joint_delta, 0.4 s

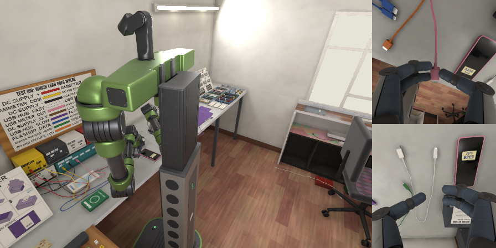R joints 40 -18 134 -34 -93 -129, 258 -449 928, 0 0 -100, 18 98 0, 28, tips 0 -23 129, 12 22 130, -12 22 130. L joints -63 4 107 15 -76 160, 263 -197 896, -3 3 -100, 9 -100 -3, 12, tips 0 17 128, 12 -12 130, -12 -12 131. Torso joints 663. Base. Camera -372 690 1757, 28 -82 -50, -94 -33 2

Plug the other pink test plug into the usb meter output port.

R500500500500500500501t500500500i500500500m500500500 L508510501488480452488t500495497i500506497m500505497 B500500500
